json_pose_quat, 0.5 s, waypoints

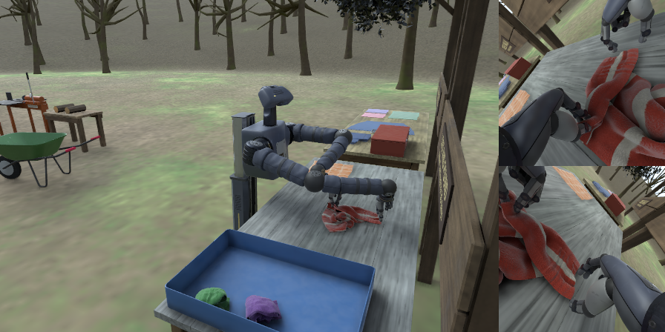R 651 -47 844, 6 4 -100, -19 98 3, 50, tips 15 15 124, 24 79 126, 7 80 126, -10 40 66, -22 39 59. L 427 -17 842, 2 1 -100, -62 -79 -2, 2, tips 16 -33 125, 25 -50 126, 6 -50 125, -10 -43 56, -22 -42 51. Base. Camera 761 -1570 1616, -44 83 -34, 89 46 -2
{"right": {"position": [0.651, -0.047, 0.844], "rotation": [0.032, -0.092, 0.995, 0.019], "gripper": 0.050, "thumb": [0.015, 0.015, 0.124], "index": [0.024, 0.079, 0.126], "middle": [0.007, 0.080, 0.126], "ring": [-0.010, 0.040, 0.066], "little": [-0.022, 0.039, 0.059]}, "left": {"position": [0.427, -0.017, 0.842], "rotation": [0.009, -0.945, 0.326, -0.005], "gripper": 0.002, "thumb": [0.016, -0.033, 0.125], "index": [0.025, -0.050, 0.126], "middle": [0.006, -0.050, 0.125], "ring": [-0.010, -0.043, 0.056], "little": [-0.022, -0.042, 0.051]}, "base": [0.000, 0.000, 0.000]}

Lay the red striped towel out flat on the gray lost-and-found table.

{"right": {"position": [0.625, -0.048, 0.831], "rotation": [0.023, -0.089, 0.996, 0.019], "thumb": [0.015, 0.014, 0.124], "index": [0.024, 0.080, 0.126], "middle": [0.007, 0.080, 0.125], "little": [-0.021, 0.039, 0.059]}, "left": {"position": [0.427, -0.018, 0.842], "gripper": 0.000, "thumb": [0.021, -0.077, 0.103], "index": [0.017, -0.028, 0.114], "middle": [0.004, -0.033, 0.114], "little": [-0.021, -0.042, 0.051]}}
